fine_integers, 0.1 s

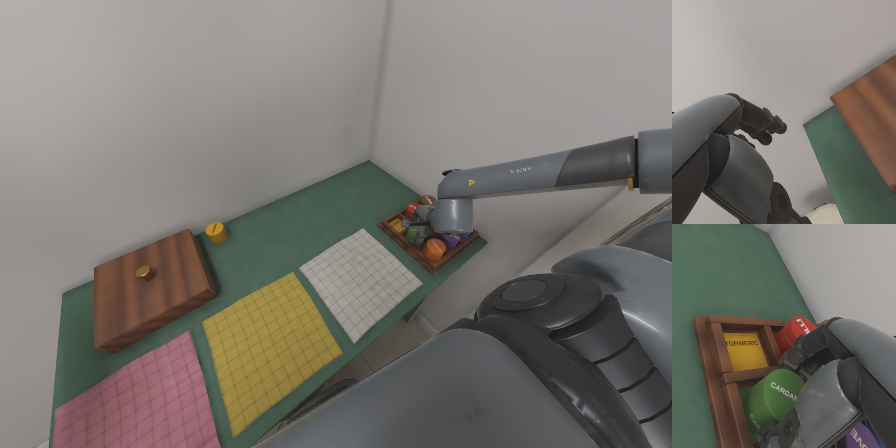R 402 -446 845, 3 -3 -100, 81 -58 4, 44, tips 17 15 123, 26 76 125, 6 75 125, -14 43 56. L 419 438 1059, 0 -1 -100, -96 -26 0, 96, tips 17 13 122, 29 -106 123, 6 -107 125, -18 -107 121. Base. Head -26 49. Camera 120 -33 1378, 59 -29 -75, -44 -90 0
40154,-44629,84506,27594,14165,253,4426,1690,1469,12332,2616,7575,12463,560,7515,12453,-1356,4284,5619,41924,43814,105894,24915,-19042,53,9600,1685,1262,12196,2906,-10596,12350,560,-10688,12460,-1799,-10703,12098,0,0,0,-4508,8509

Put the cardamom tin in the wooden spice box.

40216,-44643,84473,27589,14179,256,3081,1647,1593,12320,2615,7504,12455,560,7450,12436,-1346,4288,5611,41967,43767,105911,24916,-19042,43,9600,1683,1260,12197,2905,-10594,12350,560,-10685,12460,-1800,-10705,12098,1,-1,-1,-4499,8507
